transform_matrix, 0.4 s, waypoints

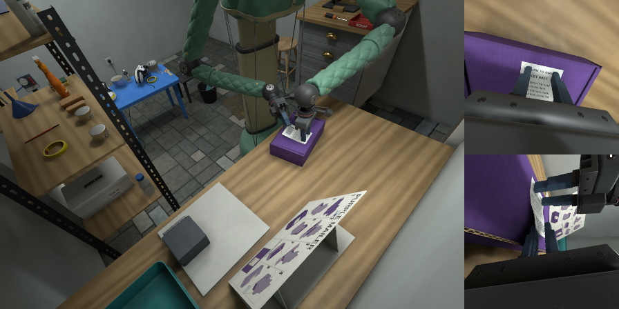R 569 -227 95, 96 -13 -25, 24 -4 97, 13. L 661 -195 88, 8 5 -100, 52 -85 0, 38. Base. Camera 1234 -705 860, -63 18 -76, 41 90 -13
right matrix: 0.138 0.244 0.960 0.569 0.990 -0.037 -0.133 -0.227 0.003 0.969 -0.247 0.095; gripper: 0.013
left matrix: 0.850 0.520 0.080 0.661 0.517 -0.854 0.052 -0.195 0.096 -0.003 -0.995 0.088; gripper: 0.038
base: 0.000 0.000 0.000

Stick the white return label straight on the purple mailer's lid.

right matrix: 0.139 0.246 0.959 0.535 0.990 -0.039 -0.134 -0.223 0.005 0.969 -0.249 0.107
left matrix: 0.851 0.519 0.084 0.661 0.517 -0.855 0.051 -0.195 0.098 0.001 -0.995 0.085
